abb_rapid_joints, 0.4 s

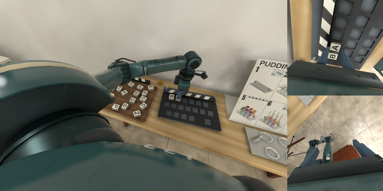R joints 89 78 -66 132 -74 107 -124, 307 -300 246, 0 1 -100, 0 -100 -1, 110. L joints 61 35 -61 82 64 -98 -20, 526 217 55, -1 2 -100, -87 -50 -1, 36. Torso joints 430. Base. Head 45 47. Camera 86 56 507, 48 48 -73, 70 -71 0
T_ROB_R: MoveAbsJ [89.2,78.1,-66.4,132.1,-74.2,106.5,-123.6], vmax, fine, tool0;
T_ROB_R: g_MoveTo 110.0;
T_ROB_L: MoveAbsJ [60.7,34.5,-60.9,82.2,64.0,-98.2,-20.3], vmax, fine, tool0;
T_ROB_L: g_MoveTo 36.2;
Set_torso [430.0];
Set_base [0.0,0.0,0.0];
Set_head [44.8,47.3];

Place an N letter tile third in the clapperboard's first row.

T_ROB_L: MoveAbsJ [55.4,45.8,-53.3,95.6,66.8,-102.9,7.6], vmax, fine, tool0;
T_ROB_L: g_MoveTo 43.9;
Set_base [-0.1,0.0,0.0];
